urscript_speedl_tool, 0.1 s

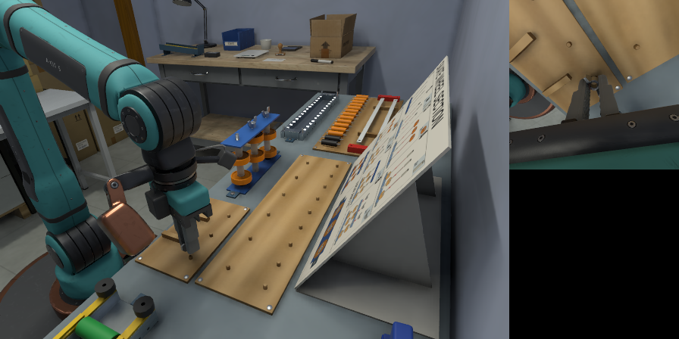R -133 363 410, 0 100 0, 64 0 -77, 14. Camera 397, -3 49 87, 100 6 0

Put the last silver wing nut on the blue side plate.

speedl(in_tool([0.158, -0.103, -0.124, 0.00, 0.00, 0.00]), a=5)
rq_move(238)
